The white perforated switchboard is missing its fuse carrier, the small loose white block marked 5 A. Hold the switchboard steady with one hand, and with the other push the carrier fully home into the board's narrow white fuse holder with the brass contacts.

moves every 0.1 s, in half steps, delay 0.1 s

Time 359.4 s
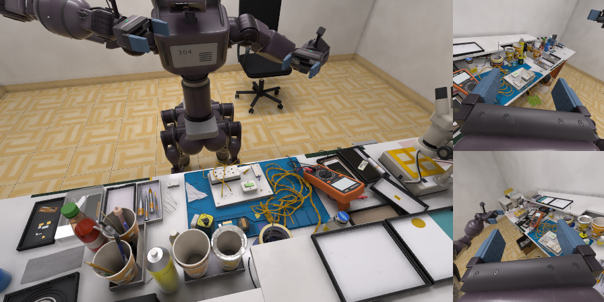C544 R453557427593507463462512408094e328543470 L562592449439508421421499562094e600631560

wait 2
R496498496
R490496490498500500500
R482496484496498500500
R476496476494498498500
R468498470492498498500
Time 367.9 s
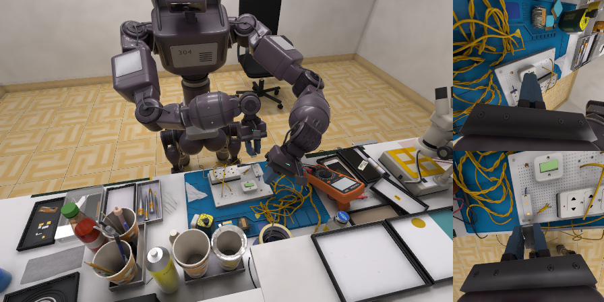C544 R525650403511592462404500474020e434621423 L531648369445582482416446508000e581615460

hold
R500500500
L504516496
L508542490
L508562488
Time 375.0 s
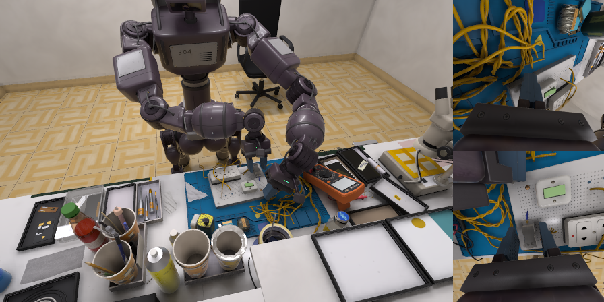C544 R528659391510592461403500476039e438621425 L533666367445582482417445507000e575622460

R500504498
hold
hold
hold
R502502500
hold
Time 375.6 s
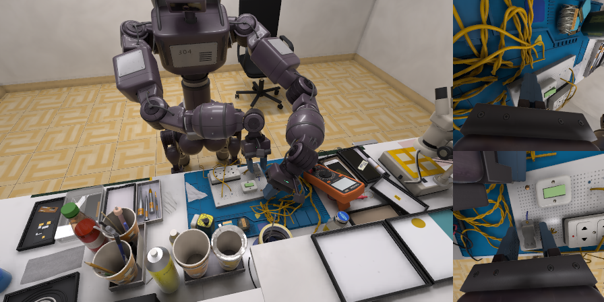C544 R528659391510592461403500476039e438621425 L533666367445582482417445507000e575622460

hold
R498478500 L502494502
R494450504 L502470504
R486420516 L506438510
R476410532 L510416518
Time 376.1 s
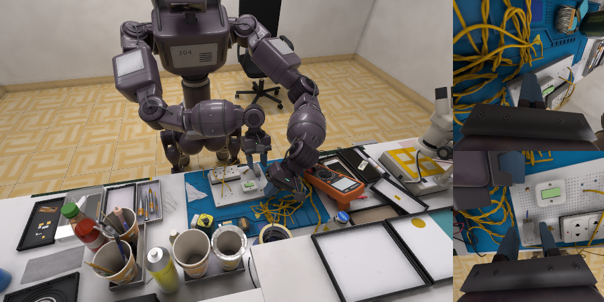C544 R527653392510592461403500476039e437620423 L533662367445582482416446507000e577621460

R468420540 L522422530
R466440540e472476482 L530436540
R470462536e474472482 L534450546
R478472528e480476486 L534460546
R488488516 L528476538
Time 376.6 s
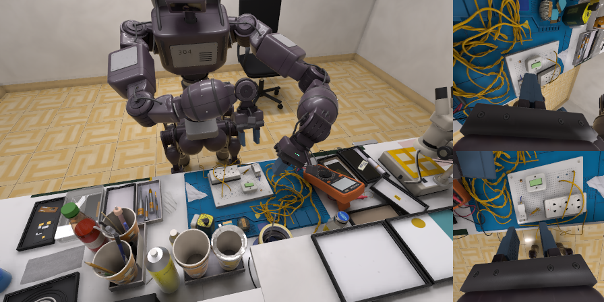C544 R520635401510591461403500476039e431612418 L540643376446582482416446508000e588613467

R496500504 L522490528
hold
hold
L500500502
R500504500
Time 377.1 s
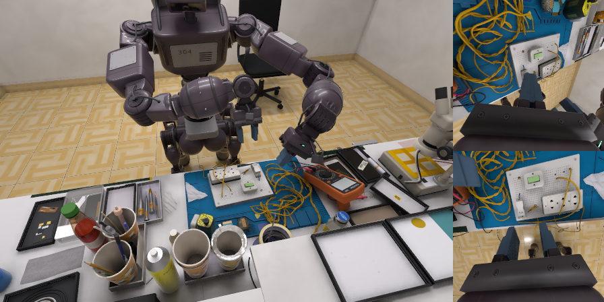C544 R518634403510592461403500476039e429611417 L543640381445582482416446508000e593611472

hold
hold
hold
R498502502 L500504498
hold
hold
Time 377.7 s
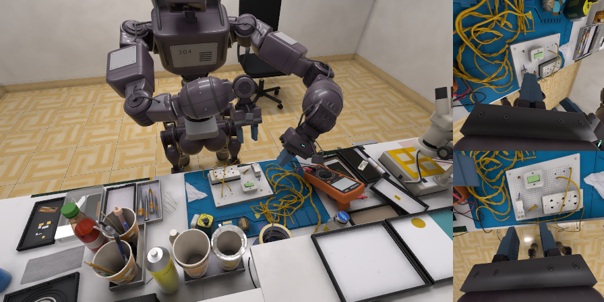C544 R518634403510592461403500476039e429611417 L543641381445582482416446507000e593611472

hold
hold
hold
hold
hold
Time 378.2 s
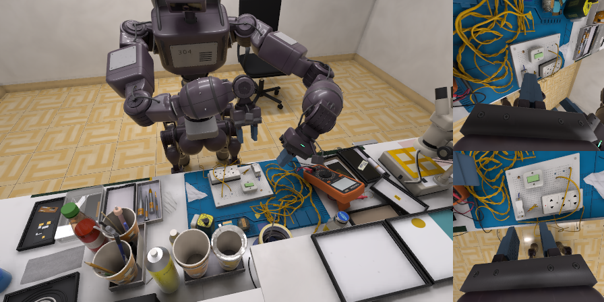C544 R518634403510592461403500476039e429611417 L543641381445582482416446507000e593612472

hold
hold
hold
hold
hold
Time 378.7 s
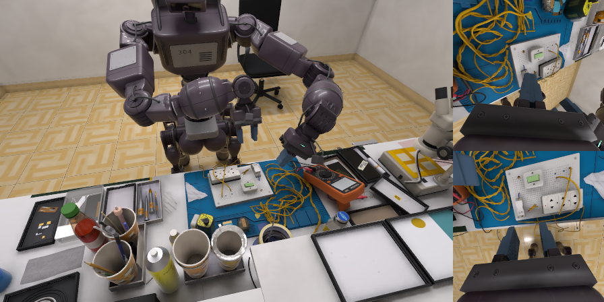C544 R518634403510592461403500476039e429611417 L543641381445582482416446507000e593612472

done
